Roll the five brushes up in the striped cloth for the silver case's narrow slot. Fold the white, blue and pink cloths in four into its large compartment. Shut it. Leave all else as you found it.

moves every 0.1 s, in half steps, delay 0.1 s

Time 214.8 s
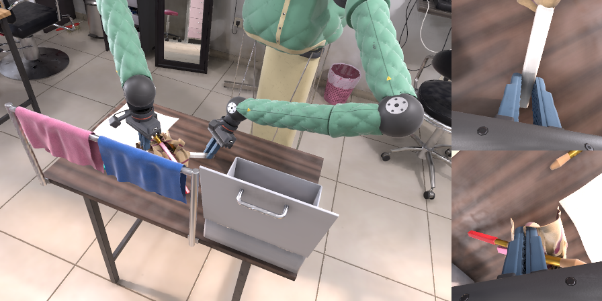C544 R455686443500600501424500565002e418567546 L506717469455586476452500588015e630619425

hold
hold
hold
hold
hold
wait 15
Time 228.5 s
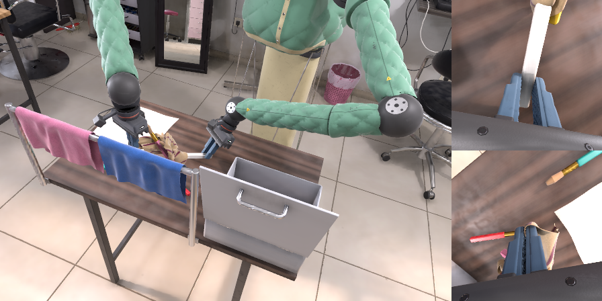C544 R448682438503600502424501565001e417568547 L504716468454585475451499587015e630619425

hold
hold
hold
hold
hold
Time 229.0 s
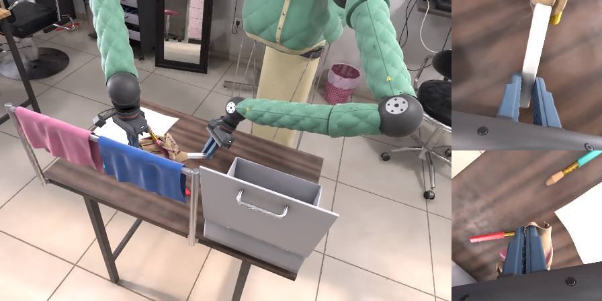C544 R448682438503600502424501565001e417568547 L504716468454585475451499587015e630619425

hold
hold
hold
hold
hold
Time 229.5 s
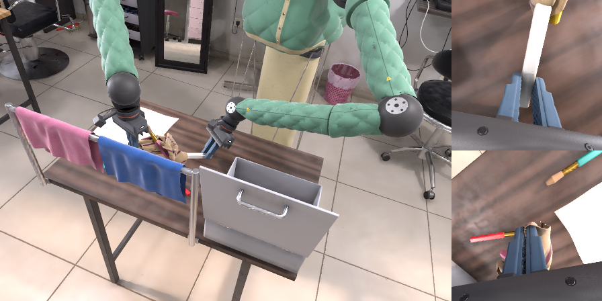C544 R448682438503600502424501565001e417568547 L504716468454585475451499587015e630619425

hold
hold
hold
hold
hold
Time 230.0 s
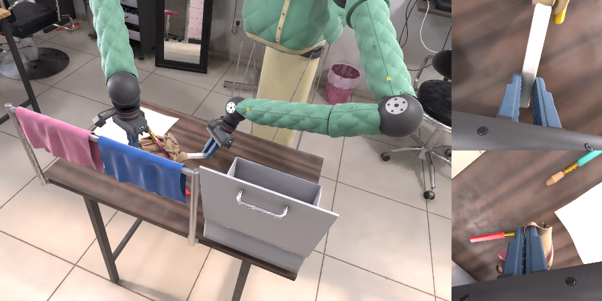C544 R448682438503600502424501565001e417568547 L504716468454585475451499587015e630619425

hold
hold
hold
hold
hold
